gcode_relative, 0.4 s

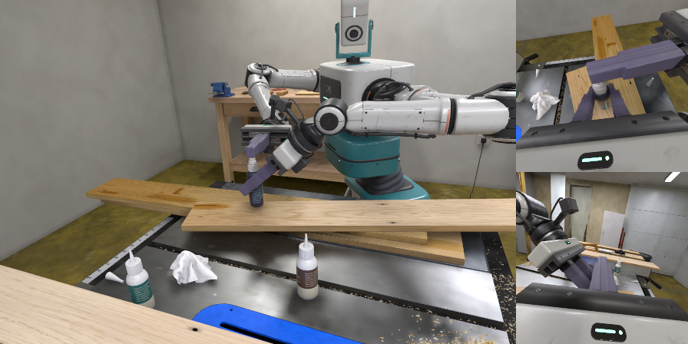R 436 334 188, 38 93 3, 93 -38 1, 0. L 449 328 101, 65 -38 -65, -50 -86 1, 33. Camera 491 1056 424, -8 -93 -37, -99 12 -8

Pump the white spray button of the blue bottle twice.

T1 G91 G1 X-0.3 Y-0.3 Z-5.5 A0.0 B0.1 C-0.1 S0.1
T2 G91 G1 X-0.1 Y-0.2 Z-0.5 A0.0 B0.0 C0.0 S22.6
